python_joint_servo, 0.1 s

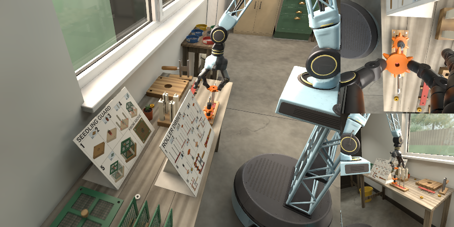R joints 1 20 16 132 -2 29 3, 512 120 233, -2 7 -100, 98 22 0, 41, tips 0 -33 176, 30 94 176, 0 31 178, -30 95 176. Torso joints 518. Camera 125 1133 877, 44 -66 -61, -84 -54 -3
arm.servo_j([0.025, 0.355, 0.271, 2.300, -0.040, 0.498, 0.046])
arm.gripper.move(0.041)
arm.move_thumb(0.000, -0.033, 0.176)
arm.move_index(0.030, 0.094, 0.176)
arm.move_middle(0.000, 0.031, 0.178)
arm.move_ring(-0.030, 0.095, 0.176)
torso.move(0.518)

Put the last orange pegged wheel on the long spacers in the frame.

arm.servo_j([0.006, 0.371, 0.264, 2.294, -0.048, 0.487, 0.065])
arm.gripper.move(0.026)
arm.move_thumb(0.000, -0.026, 0.174)
arm.move_index(0.030, 0.095, 0.176)
arm.move_middle(0.000, 0.019, 0.175)
